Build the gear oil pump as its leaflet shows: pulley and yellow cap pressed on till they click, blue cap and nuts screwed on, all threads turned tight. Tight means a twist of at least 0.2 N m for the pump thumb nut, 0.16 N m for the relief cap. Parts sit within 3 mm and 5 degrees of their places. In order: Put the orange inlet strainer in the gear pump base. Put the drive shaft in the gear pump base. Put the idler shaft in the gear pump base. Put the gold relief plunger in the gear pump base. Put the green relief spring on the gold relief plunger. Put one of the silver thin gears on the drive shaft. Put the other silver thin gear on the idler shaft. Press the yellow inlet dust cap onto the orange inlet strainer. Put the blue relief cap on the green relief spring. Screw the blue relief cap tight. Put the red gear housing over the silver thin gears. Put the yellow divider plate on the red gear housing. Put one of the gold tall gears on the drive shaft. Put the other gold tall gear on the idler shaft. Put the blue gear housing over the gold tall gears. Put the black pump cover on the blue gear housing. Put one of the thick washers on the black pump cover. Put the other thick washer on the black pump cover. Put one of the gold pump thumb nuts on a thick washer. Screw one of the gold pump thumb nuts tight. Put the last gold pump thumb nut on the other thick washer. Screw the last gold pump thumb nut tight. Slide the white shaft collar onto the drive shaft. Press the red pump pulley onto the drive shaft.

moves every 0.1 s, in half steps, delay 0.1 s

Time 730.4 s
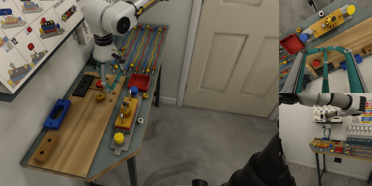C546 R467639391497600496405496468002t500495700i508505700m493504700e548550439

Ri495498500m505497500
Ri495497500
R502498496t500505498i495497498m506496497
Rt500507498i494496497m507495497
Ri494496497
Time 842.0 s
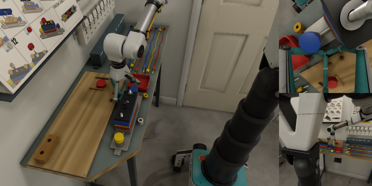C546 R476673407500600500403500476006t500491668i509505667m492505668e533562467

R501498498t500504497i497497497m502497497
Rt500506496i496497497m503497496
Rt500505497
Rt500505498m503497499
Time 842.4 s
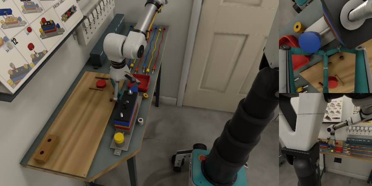C546 R476673407500600500403500476003t500492666i506505666m494504666e533562467

Ri498496498
Rm502497499
hold
hold
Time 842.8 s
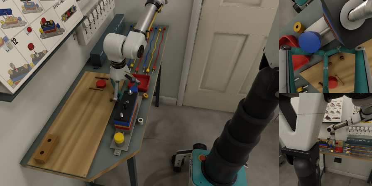C546 R476673407500600500403500476002t500492667i506505666m494504667e533562467

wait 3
R501494498
R501488498500498500500
R497472496503494499500
R491458491505484498500i499495498m501496498
R474446477515464494500
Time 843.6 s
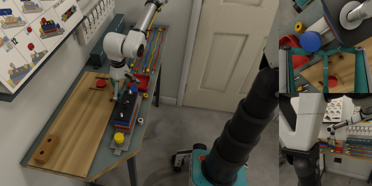C546 R476672407500600500403500474002t500492667i506505666m494504667e533561467

R459444466522442489500e443458421
R447454455528426486500e432464387
R443470451531420481500e435476364
R444490449531420476500e445498347
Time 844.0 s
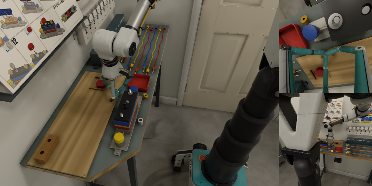C546 R469662402504599513418511444003t500492667i506505666m494504666e523554451

R443504451529420472500e457514333
R443518451528422470500
R447526455524428468500
R461534463519444474500
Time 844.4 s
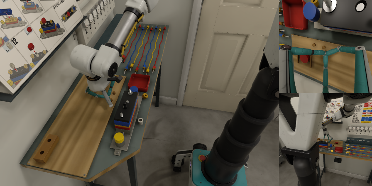C546 R460663396509595531450531419003t500492667i506505666m494504666e517556429

R475536475514462483500
R488530489t500505497i499495499m500496500
R496520498504490497500
R499510502
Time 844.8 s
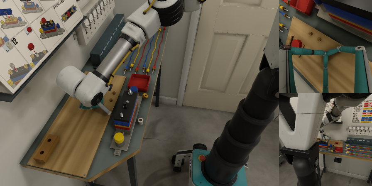C546 R454669392511590542478544413003t500491667i506504666m494504667e521566401

R502506501
R503502499501500503500
hold
hold
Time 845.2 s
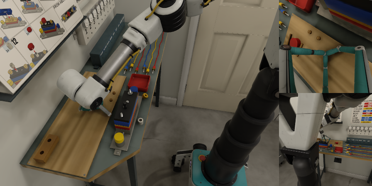C546 R454671392511590543479544413003t500491667i506504667m493504667e521567401

hold
Rm501496498
hold
hold
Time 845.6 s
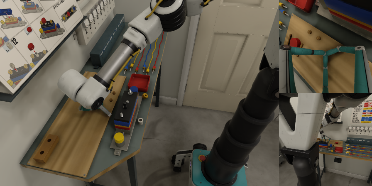C546 R454671392510590543479544413003t500491667i506504667m493504667e521567401

hold
R505496498
hold
R504496500
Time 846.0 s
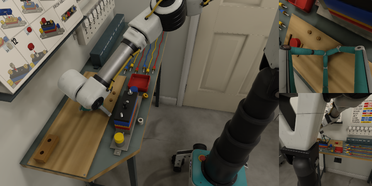C546 R454671392510590543479544413003t500491667i506504667m493504667e521567401

hold
hold
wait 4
Rt500503498i500498499m501498499
Rt500501500i499500500m501500500
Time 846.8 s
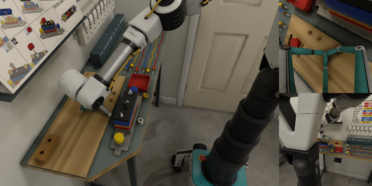C546 R454671392510590543479544413003t500491667i506504667m493504667e521567402

Rt500499500i501500500m499500500
Rt500498500i502501500m498501500
Rt500498500i503501500m497501500
Rt500497500i503501500m497501500
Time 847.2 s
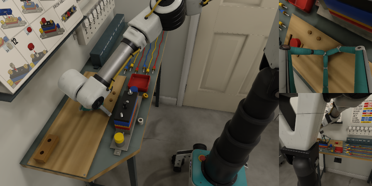C546 R454671392510590543479544413005t500489668i507505667m493504667e521567402

Rt500492500i508504500m492504500
Rt500490500i510505500m490506500
hold
Ri504502501
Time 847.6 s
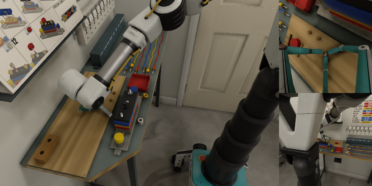C546 R454671392510590543479544413026t500480668i516510667m483509667e521567402

hold
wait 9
R504494497
R504492497
R503484499495500502500
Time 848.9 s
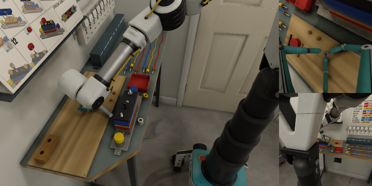C546 R454670392510590543479544413031t500478668i519511668m481511668e521567402

R503472499487500502500
R504466502479500505500
R504470500474500506500
R505478498471500507500e491466595
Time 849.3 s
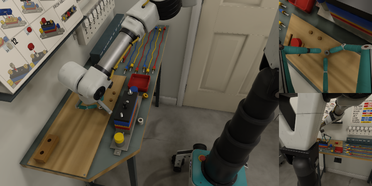C546 R454666392508594534478535409031t500478668i519511668m481511668e518561416

R503486495471500507500e499476581
R502496496469500506500e503486574
R502504496468500508500
R502512496467500507500
